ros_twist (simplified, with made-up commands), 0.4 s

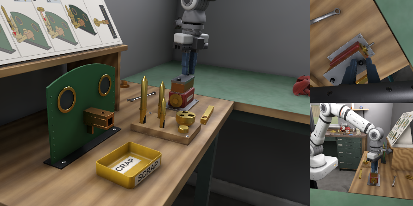R 634 -117 929, 0 0 -100, -36 -93 0, 19. Camera 206 720 1132, 52 -79 -33, -82 -57 6

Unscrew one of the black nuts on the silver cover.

twist: {linear: {x: 0.000, y: -0.001, z: 0.001}, angular: {x: 0.00, y: 0.00, z: -0.78}}
gripper: {position: 0.025}
